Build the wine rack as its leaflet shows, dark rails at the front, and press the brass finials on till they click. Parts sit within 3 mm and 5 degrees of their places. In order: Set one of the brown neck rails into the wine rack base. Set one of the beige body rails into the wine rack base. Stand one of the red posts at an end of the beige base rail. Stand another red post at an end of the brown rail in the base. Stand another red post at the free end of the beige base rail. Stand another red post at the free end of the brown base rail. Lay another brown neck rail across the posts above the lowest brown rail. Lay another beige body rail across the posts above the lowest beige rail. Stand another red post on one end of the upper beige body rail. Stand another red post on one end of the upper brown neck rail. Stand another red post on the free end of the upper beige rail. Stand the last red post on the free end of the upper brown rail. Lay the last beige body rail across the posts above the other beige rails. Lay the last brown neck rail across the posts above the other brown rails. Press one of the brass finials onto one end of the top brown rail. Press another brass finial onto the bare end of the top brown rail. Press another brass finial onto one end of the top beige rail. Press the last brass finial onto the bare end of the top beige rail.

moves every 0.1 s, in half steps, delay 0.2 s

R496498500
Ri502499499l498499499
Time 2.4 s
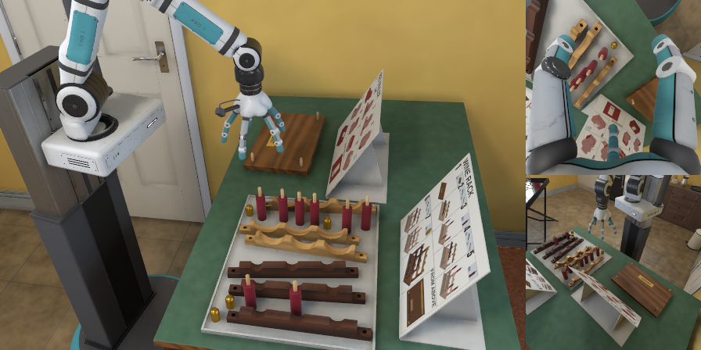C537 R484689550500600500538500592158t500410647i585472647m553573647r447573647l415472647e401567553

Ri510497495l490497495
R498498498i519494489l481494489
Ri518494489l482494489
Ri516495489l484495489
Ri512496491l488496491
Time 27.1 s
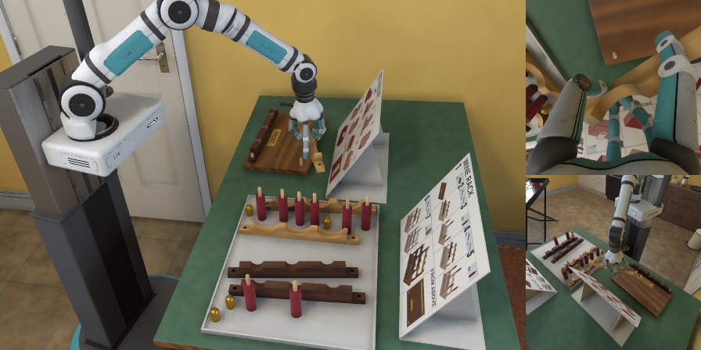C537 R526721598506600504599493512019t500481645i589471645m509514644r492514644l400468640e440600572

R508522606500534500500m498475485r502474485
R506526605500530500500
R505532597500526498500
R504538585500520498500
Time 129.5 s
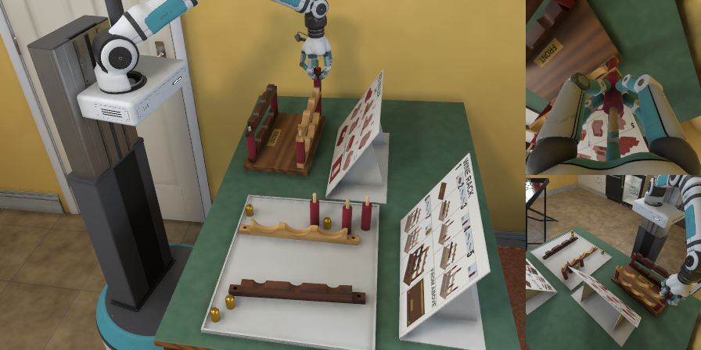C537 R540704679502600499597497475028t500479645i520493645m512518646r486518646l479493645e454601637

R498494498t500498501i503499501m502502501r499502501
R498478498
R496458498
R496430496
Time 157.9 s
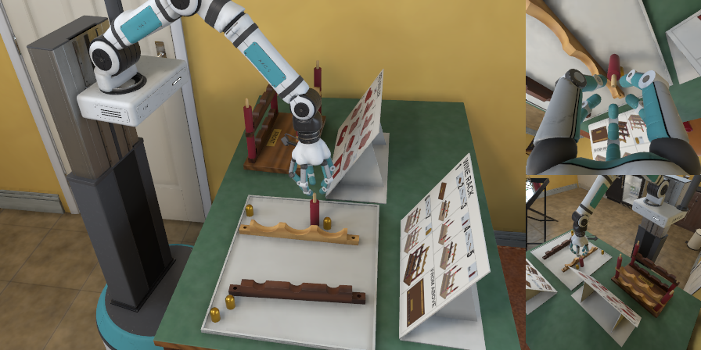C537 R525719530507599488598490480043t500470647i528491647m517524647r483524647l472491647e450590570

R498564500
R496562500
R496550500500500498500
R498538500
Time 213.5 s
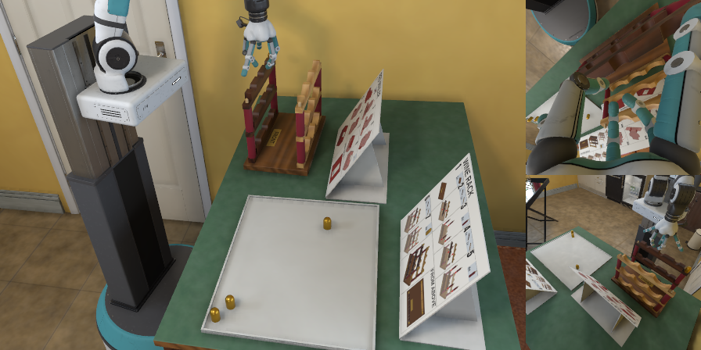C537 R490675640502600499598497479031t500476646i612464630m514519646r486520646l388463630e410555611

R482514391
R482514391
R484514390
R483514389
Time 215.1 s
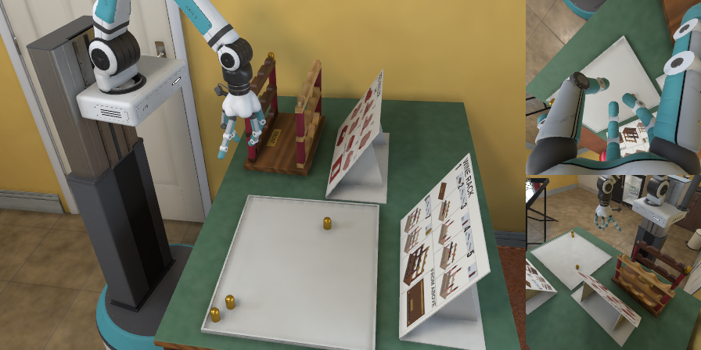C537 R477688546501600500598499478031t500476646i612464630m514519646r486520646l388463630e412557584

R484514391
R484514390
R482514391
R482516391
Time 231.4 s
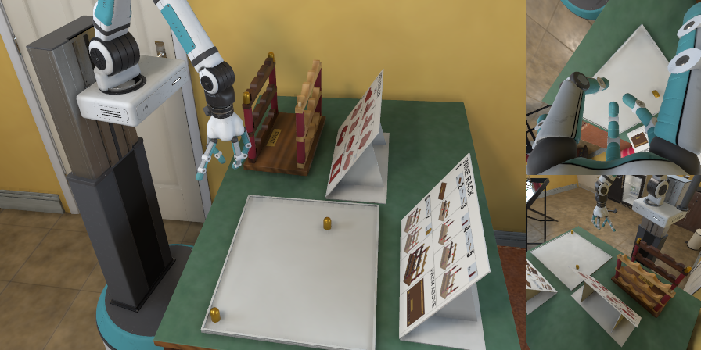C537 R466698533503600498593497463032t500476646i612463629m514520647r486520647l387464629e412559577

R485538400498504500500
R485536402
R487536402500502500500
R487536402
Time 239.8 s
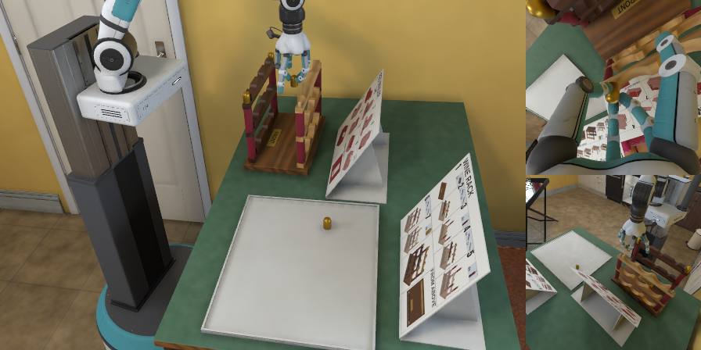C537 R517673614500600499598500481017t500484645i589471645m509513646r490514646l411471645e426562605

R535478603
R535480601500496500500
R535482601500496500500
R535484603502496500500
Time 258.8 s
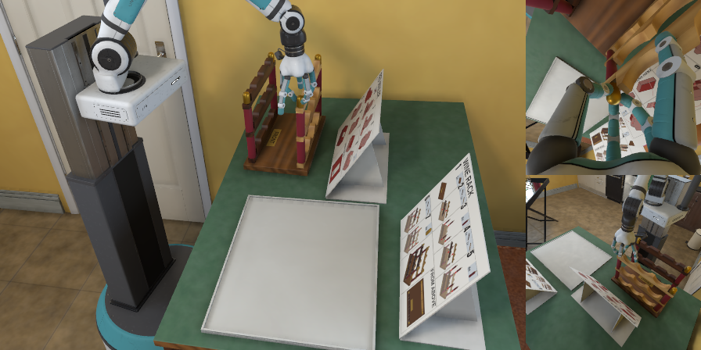C537 R519687602507600496592492461017t500486644i589471645m509515646r490515646l411471645e433565602

R494536499
R494524497
R494512497
R496502498
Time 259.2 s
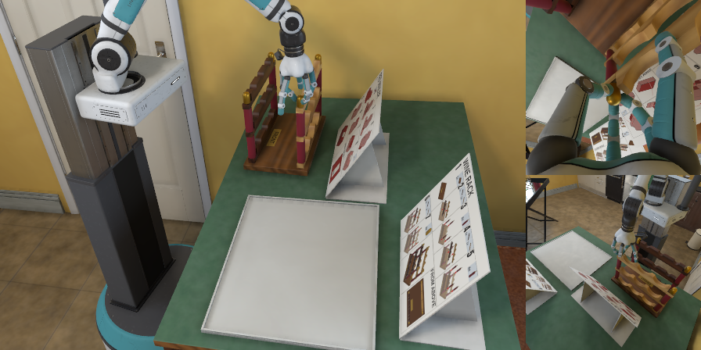C537 R519688602508600496592491461017t500486643i589471646m509515646r490516645l411471645e433566602

R496494498
R496490498
R496490498
R496490500
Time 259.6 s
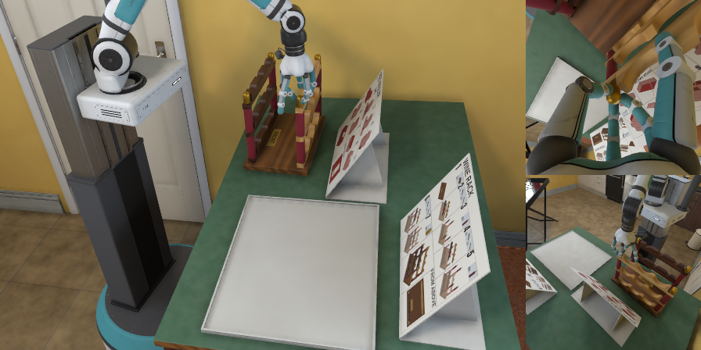C537 R519687602506600496592493461018t500486644i589471646m509515646r490515646l411471645e432565602

hold
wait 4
R494498497
hold
R496496498
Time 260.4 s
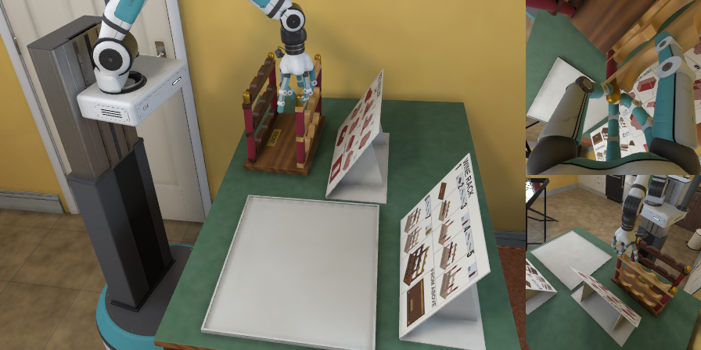C537 R519686602506600496592493461018t500486644i589471646m509515646r489515646l411471645e431565602

hold
hold
R496504498
R496510498
hold
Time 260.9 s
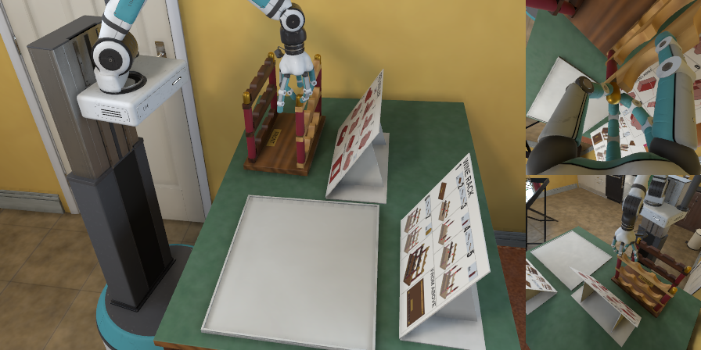C537 R519686602506600496592493461018t500486644i589471646m509515646r489515646l411471645e431565602

hold
R496502500
Rt500520487m488482488r513482488
Rt500505498m497495498r503496498
Rt500499500m500501500r500501500
hold
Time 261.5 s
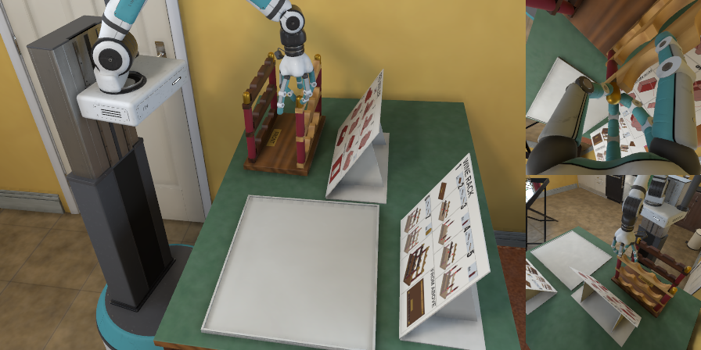C537 R519687602506600496592493461018t500485644i589471646m509515646r489515646l411471645e432565602

Rt500500499m500500499r500500499
Rt500500499m500500499r500500499
Rt500497500m502502500r498502500
Rt500497500m502502500r498502500
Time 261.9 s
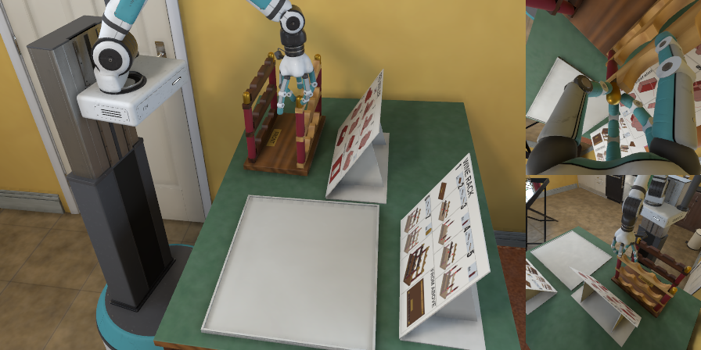C537 R519687602506600496592493461022t500483644i589471646m510517646r488517646l411471645e432565602

hold
Rt500498501i510497495m502502500l490497495
Rt500497501i516495490m502501500l487495492
Rt500497501i515495490l484494489
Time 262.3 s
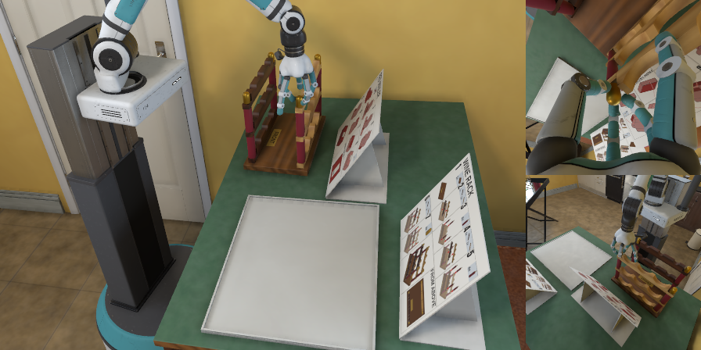C537 R518688602506600496592493461028t500480644i590471645m512519646r487519646l410471645e432565602

Rt500497501i512496491
Rt500498501i508497493l490497492
Ri506498495
R496492498t500496501i503499497m502503501r497503501l495499496
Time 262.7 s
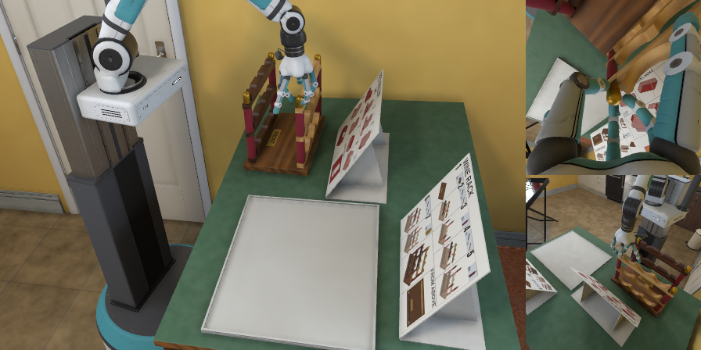C537 R518688602506600496592493461031t500477646i608465634m514520646r487519646l394465635e432565602

R496478496t500493501m504506501r495506501
R489464487500502500500t500490500i503499497m506508500r494508500
R478452467500506500500t500489500i504499497m507509500r493509500
R462452445500510500500t500489500m507509500r493510500
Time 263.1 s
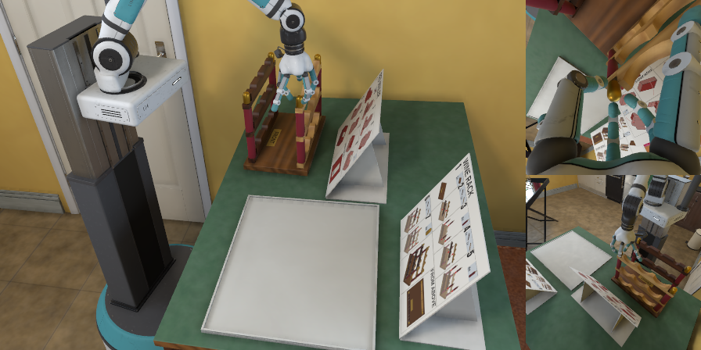C537 R518685601506600496592493461041t500471647i610464632m516523647r483523647l388464630e431565602

R450464428500516500500t500489500i502499498m507509500r493510500
R445478417500522500500t500489500m507509500r493510500
R444486413500526502500t500489500m507510500r493509500l500500499
R444488413500526502500t500489500m507510500r493509500
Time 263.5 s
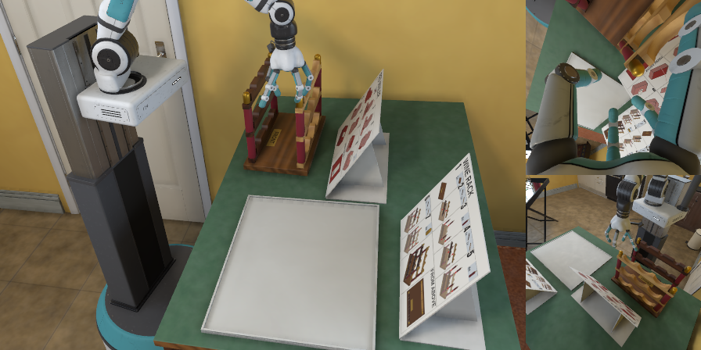C537 R510676589506600496587493452068t500457647i613463629m524534647r475534647l388464630e422559599

R444490413498526500500t500491500m506508500r494508500
R443490415498526500500l499499500
R445490419500522500500
R452490428500516500500
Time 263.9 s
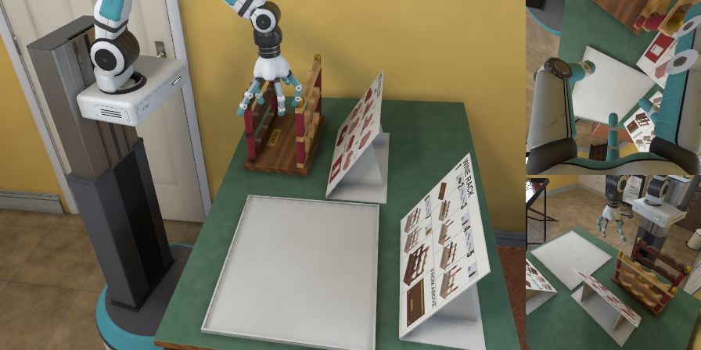C537 R500675572505600495578493438092t500445647i613463629m532544647r468543647l388464629e414556594

R464494446498510502500
R476494465498506502500
R488498484
R494498495
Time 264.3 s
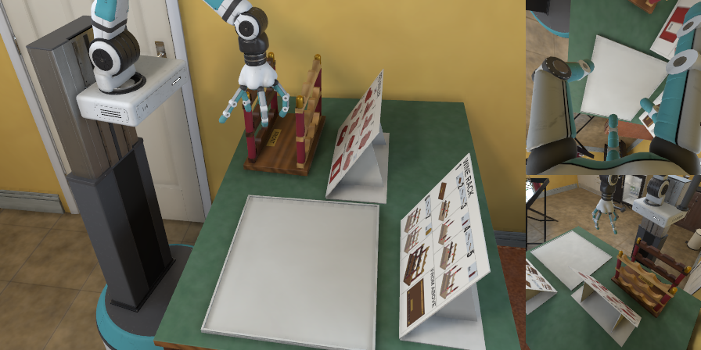C537 R490673557504600494569493428098t500443647i613463629m533546647r466546647l387463629e408555591

hold
hold
hold
hold
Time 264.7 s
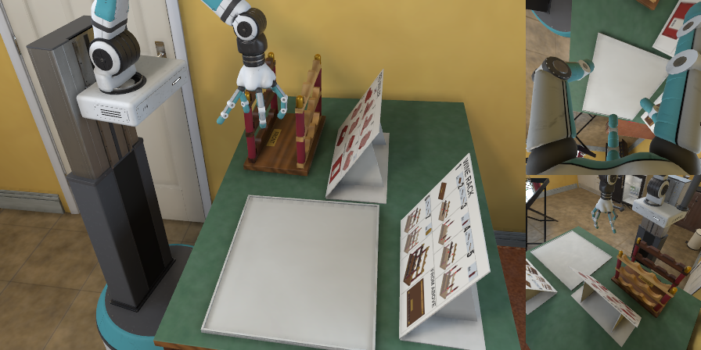C537 R489673555503600494569493428098t500443647i613463629m533546647r466546647l387463629e408554591

hold
hold
hold
hold
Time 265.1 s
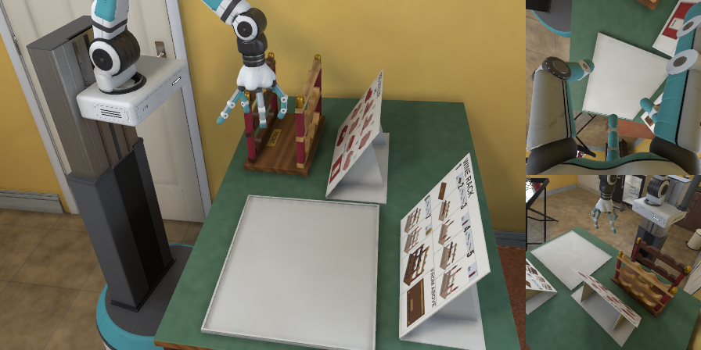C537 R489673555503600494569493428098t500443647i613463629m533546647r466546647l387463629e408554591

done
